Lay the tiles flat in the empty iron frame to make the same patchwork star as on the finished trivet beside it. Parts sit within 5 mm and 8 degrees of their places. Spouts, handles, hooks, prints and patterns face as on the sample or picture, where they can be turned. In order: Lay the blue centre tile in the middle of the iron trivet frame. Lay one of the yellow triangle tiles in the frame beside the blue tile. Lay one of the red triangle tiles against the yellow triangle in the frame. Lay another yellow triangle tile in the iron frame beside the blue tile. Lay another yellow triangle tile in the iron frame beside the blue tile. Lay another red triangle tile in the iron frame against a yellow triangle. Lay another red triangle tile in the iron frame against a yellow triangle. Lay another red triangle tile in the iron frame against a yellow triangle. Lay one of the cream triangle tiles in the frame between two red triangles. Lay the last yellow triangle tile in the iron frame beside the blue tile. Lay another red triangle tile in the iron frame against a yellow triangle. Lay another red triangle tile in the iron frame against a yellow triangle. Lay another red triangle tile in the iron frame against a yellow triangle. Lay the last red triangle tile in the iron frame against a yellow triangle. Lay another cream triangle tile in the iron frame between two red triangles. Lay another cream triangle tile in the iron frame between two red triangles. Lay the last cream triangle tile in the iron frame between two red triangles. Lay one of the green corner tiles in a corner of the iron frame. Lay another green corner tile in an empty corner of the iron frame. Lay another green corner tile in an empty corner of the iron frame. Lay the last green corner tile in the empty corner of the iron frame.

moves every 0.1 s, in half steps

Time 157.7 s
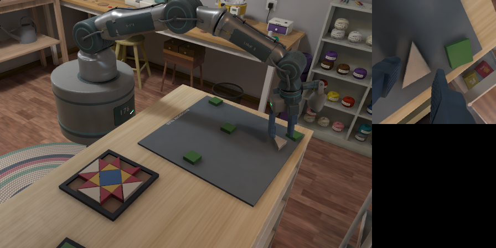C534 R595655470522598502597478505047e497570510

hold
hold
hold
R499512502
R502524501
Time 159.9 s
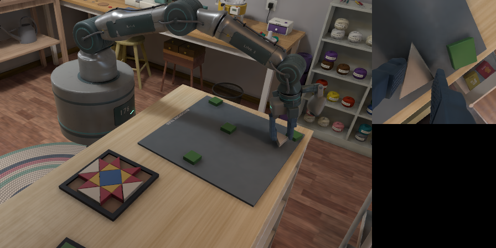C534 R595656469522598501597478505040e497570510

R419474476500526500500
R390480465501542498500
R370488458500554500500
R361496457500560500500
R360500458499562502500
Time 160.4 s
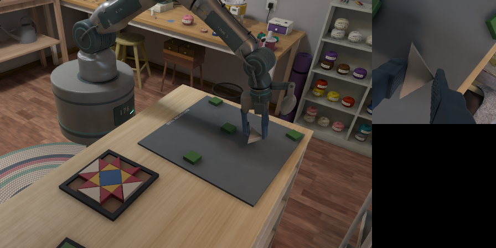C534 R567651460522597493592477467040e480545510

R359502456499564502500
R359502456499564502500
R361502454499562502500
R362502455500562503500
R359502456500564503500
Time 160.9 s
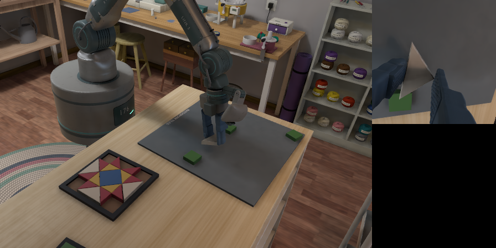C534 R531652448515597482559476423040e463531508

R359502456499564502500
R361500454499564502500
R362502455499564502500
R361504454499562502500
R361508454498562503500
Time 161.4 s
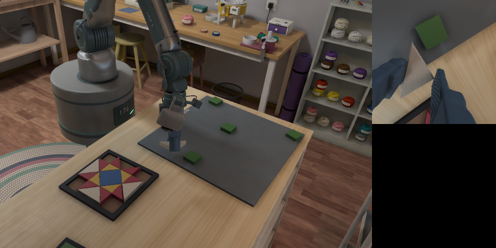C534 R494652436504597477508477403040e449524506

R362510455498564503500
R367514456498564503500
R383512460499558502500
R405512468500552503500
R438508480500536503500
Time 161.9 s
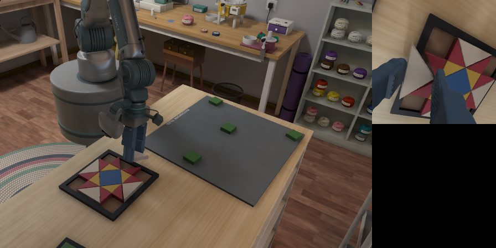C534 R463654425491597478457477413040e439524499

R468506489498520503500
R488502496
R497500500499502502500
R499500502
hold
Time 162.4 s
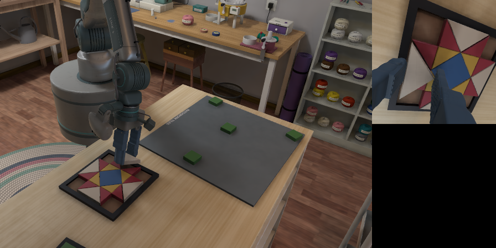C534 R459655423488597478450475417040e438525498

hold
hold
R500500503
R502500504
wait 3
R499510504
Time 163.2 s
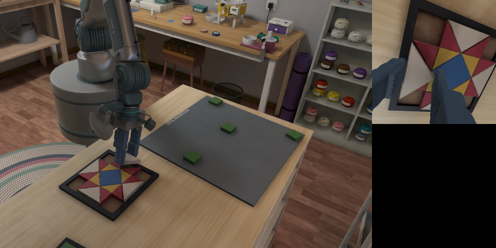C534 R459655423488597478450475417040e438525498

R499518504
R500524503
R500522503
R497514500
R497506498
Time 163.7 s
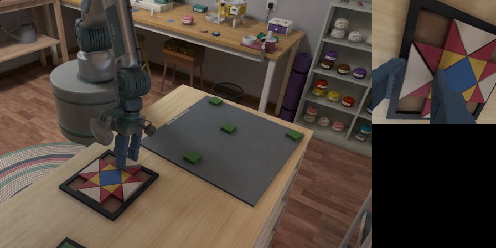C534 R459660423488597479450475417040e439527495

R497504498
R499506502500502500500
R499506502
R499506502
hold
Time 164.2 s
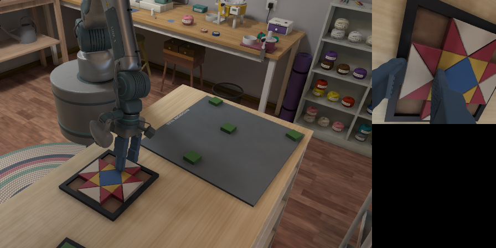C534 R459661423488597479449475417040e440528494

hold
hold
R500500503500500500510
R500500503500500500503
R500494503
R499484504
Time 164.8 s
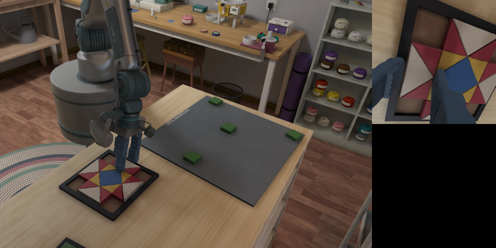C534 R459660423488597479449476417043e440528495

R501474506
R505468511
R519468526500494500504
R535470550500486500500
R553476573500478500500
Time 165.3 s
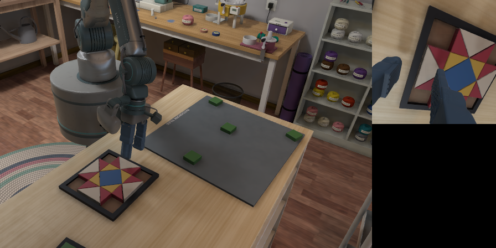C534 R464652430489597478455475414047e439523502

R568484593501470498500
R578494603501462498500
R582498608503460500500
R582502608503460500500
R582502608503460500500
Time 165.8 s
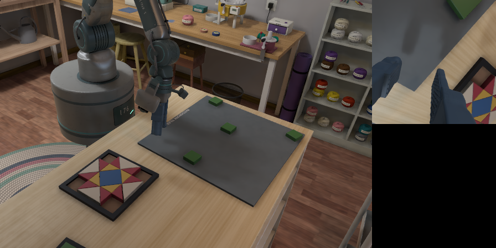C534 R485651457497597476486476404047e444517517

R582502608503460500500
R582502608504460498500
R582502608504460498500
R581502607504458498500
R582504608503458500500
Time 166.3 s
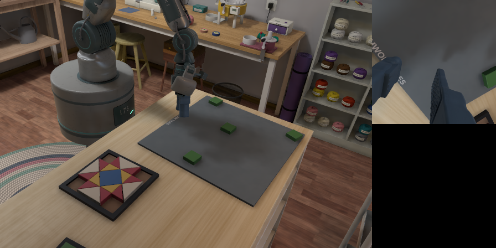C534 R506650485505597478522477405047e450515529

R583504607503460500500
R583504607503460500500
R582506606504460498500
R582512606504460498500
R582516606503460500500
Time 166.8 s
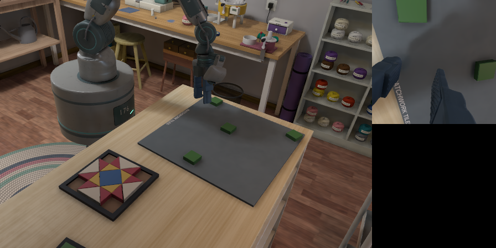C534 R528652513512598481554478419047e458517540

R576516596503460500500
R565516584504464498500
R546514560504472498500
R527508534503482500500
R512504514501490498500
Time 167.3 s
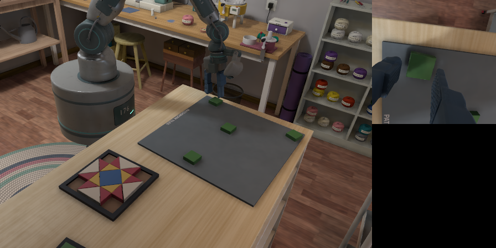C534 R541655530515598486572479434047e467521546

R502502504
hold
hold
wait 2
R497502498
R495502496
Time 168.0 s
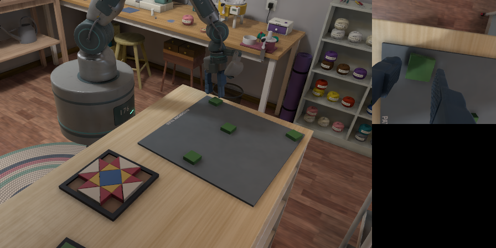C534 R541655530516598486573479435047e467521546

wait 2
R498500499
hold
R500506497
R502518497
R504528495
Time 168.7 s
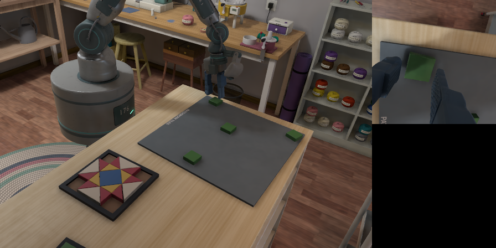C534 R541656529516598486573479435047e468522546

R502530497
R500522497
R498516499
hold
R498504499
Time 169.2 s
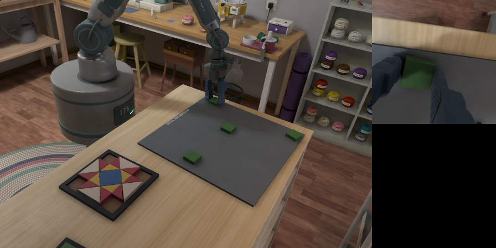C534 R542662529516598486573479435047e472525545

hold
hold
R496500499500500500490
hold
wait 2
R498496499
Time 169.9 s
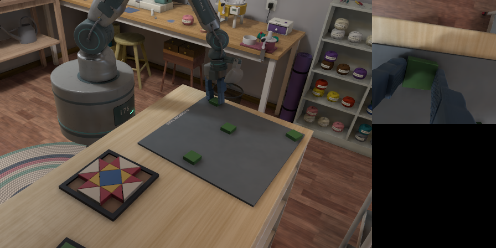C534 R542661529516598486573479435041e472525545

R498486499500500500496
R495474496
R490470493
R476470478
R457474457
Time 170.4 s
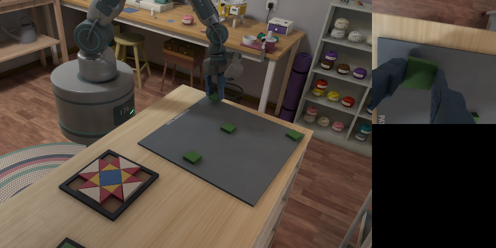C534 R540655527516598486573479435041e467521545

R436480434500498500500
R421486418500496500500
R411492409500494500500
R407498406498494499500
R406500405497496500500
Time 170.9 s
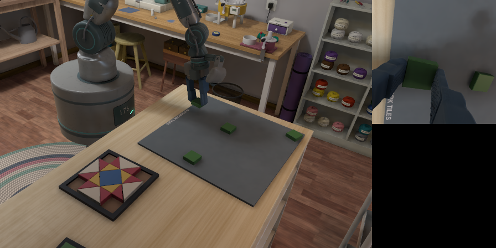C534 R520652506518598487575478438041e453515536

R406502405497496500500
R407502406499494502500
R408502405499494502500
R408502405499496502500
R406502405497496500500
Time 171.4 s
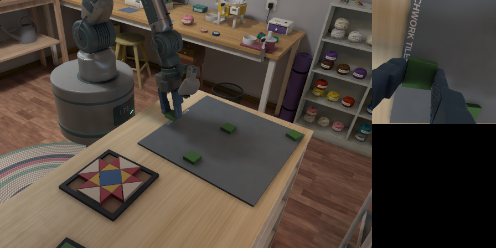C534 R497652481519597487578477441041e442513527

R406502405497494500500
R407502403
R408504405499496502500
R408506405497494500500
R408510405497494500500
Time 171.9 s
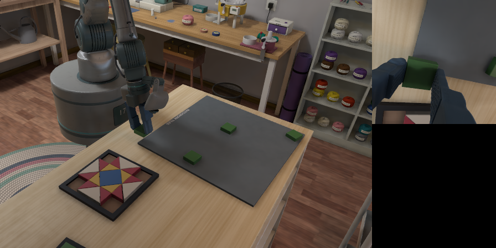C534 R473652455520597487581476446041e432514515

R408514405499496502500
R417514413499496502500
R429514427498496499500
R449510448497496500500
R469506471
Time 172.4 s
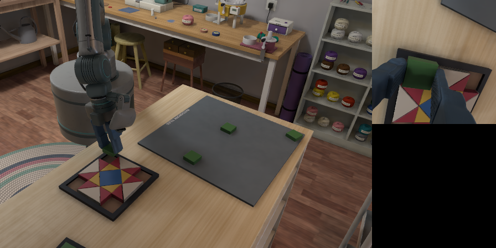C534 R453655434521597487582475449041e425519502

R487502488
hold
R499502502
hold
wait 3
R501500506
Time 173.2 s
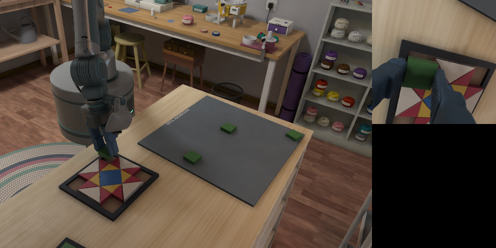C534 R451655433520597487583476449041e424520501

hold
hold
hold
R499510502
R499520502
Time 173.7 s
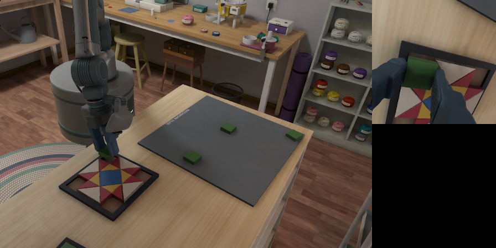C534 R452656433520597487583476449041e424520501

R499526502
R499522504
R499514502
R500506500
R500506500
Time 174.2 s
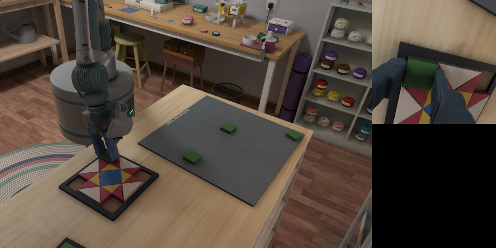C534 R452660433520597487583476449041e425522498

R500506503
R500508503
R499506502
hold
hold
hold
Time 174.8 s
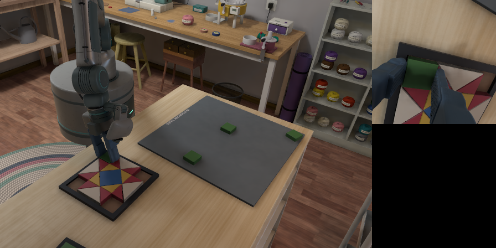C534 R452661433521597487583476449041e425523497

R500502503498498499510
R500502503498498499503
R498496503500500500500
R498484503
R502472504
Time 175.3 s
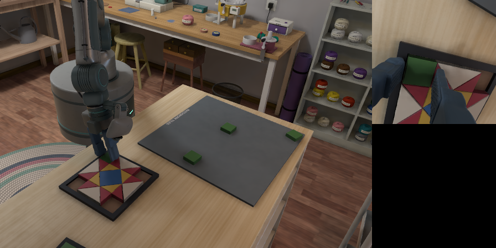C534 R452659433521597487583475450044e425522498

R509468509
R527468517500500500503
R553470529500502500500
R582478544
R605486556500504500500
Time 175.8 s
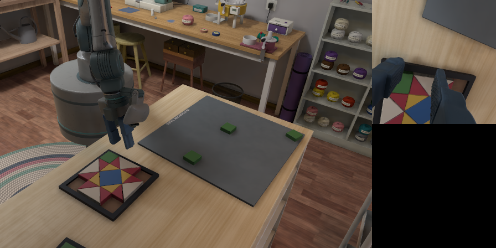C534 R465652440520597487582476449045e429518506

R619492561502504501500
R622496563502504501500
R622500563500504500500
R622500563501504498500
R624500564501504498500
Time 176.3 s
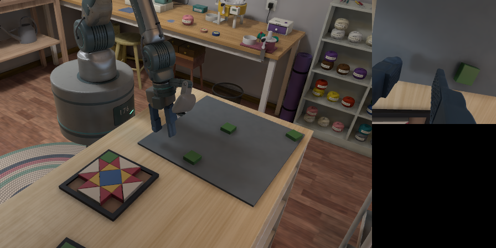C534 R498651456518597487580477445047e443518514

R624502564501504498500
R625502563501504498500
R623506562501504498500
R623510562501504498500
R622514563501504498500
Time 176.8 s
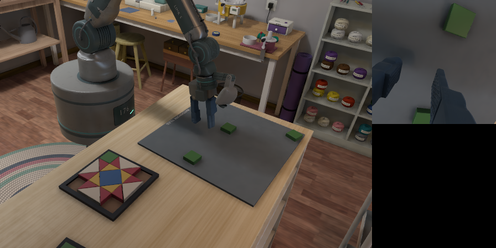C534 R531652473517598487578478442047e459523520

R611516558503504500500
R595514549503504500500
R570512533501504498500
R539508518
R514504508
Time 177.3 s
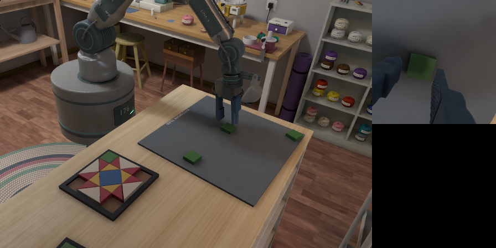C534 R550655483516598487577479439047e473530523

hold
hold
hold
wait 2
R497500498
R496500495
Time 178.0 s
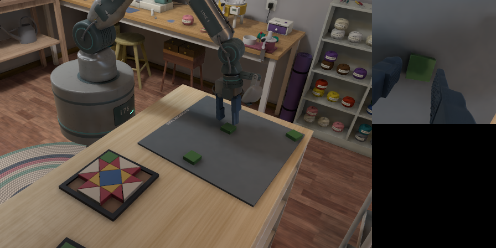C534 R550655483517598487577479439047e473530523

hold
hold
R499502502
hold
R500512500
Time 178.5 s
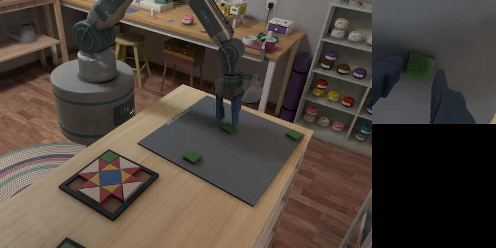C534 R550655483517598487577479439047e473531523

R502524497
R502530497
R502528497
R501520498
R498512499
